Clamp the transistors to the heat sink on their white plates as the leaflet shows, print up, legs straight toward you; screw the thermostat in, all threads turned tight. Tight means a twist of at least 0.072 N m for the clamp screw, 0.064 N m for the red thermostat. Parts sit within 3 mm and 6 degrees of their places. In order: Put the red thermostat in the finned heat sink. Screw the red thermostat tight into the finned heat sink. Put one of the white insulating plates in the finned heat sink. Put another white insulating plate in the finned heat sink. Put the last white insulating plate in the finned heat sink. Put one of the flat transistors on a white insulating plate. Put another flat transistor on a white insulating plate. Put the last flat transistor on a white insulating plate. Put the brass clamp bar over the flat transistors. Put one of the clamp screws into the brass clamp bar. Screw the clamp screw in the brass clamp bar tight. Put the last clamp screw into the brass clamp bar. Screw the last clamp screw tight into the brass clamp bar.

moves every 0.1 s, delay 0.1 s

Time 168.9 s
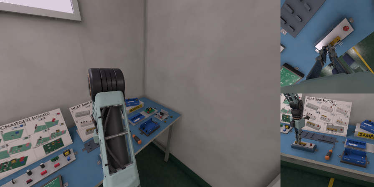C525 R442662367501600500597499526008e475525321

R500502500500525500500
R500502500500549500500
R500502500500558500500
R500502500500559500500
R500502500500559500500
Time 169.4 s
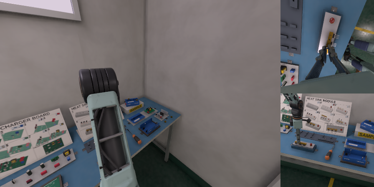C525 R442662367501600499585499448008e469525318

R500502500500559500500
R500502500500559500500e482502491
R500502500500559500500
R500502500500559500500
R500502500500559500500
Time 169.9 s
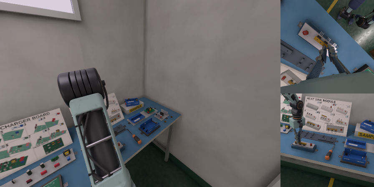C525 R443662367500600499481499402008e461525313

R500502500500559500500
R500502500500559500500
R500502500499559500500e479505491
R500502500499559500500
R500502500500558500500
